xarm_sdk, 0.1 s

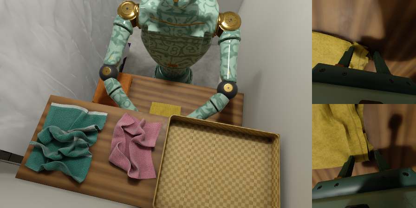R 559 -79 28, -8 11 -99, 100 1 -8, 54. L 558 71 29, -8 -5 -100, 100 0 -8, 54. Base. Camera 843 47 1202, -36 -9 -93, -17 99 -3
right.set_servo_cartesian([558.7, -79.5, 27.7, -175.4, -6.3, 90.1])
right.set_gripper_position(421)
left.set_servo_cartesian([557.9, 71.0, 28.8, -175.4, 3.0, 90.1])
left.set_gripper_position(417)
base.move(0.0, 0.0, 0.0)

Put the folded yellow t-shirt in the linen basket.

right.set_servo_cartesian([559.2, -79.5, 20.1, -175.5, -6.3, 90.1])
left.set_servo_cartesian([557.6, 70.5, 21.2, -175.4, 3.1, 90.1])
base.move(0.1, -0.1, 0.0)
